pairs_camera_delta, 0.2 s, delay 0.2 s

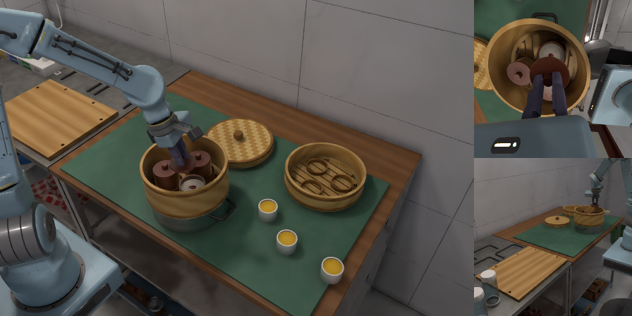R -132 3 958, 31 77 56, -37 64 -68, 14. Camera 865, -3 -73 -68

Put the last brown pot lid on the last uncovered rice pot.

position x=+16 y=+18 z=+6 rotation rx=+0.0 ry=+1.4 rz=+1.3 grip=-7
